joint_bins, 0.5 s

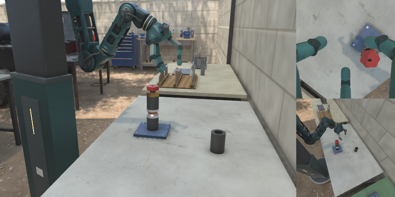R joints 79 2 141 11 -84 168, 174 -366 275, 9 -33 -94, -42 84 -34, 70, tips 0 -43 152, 37 22 152, -38 22 152. Torso joints 787. Base. Camera -617 -855 419, 77 57 -28, 59 -81 -1

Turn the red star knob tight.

done
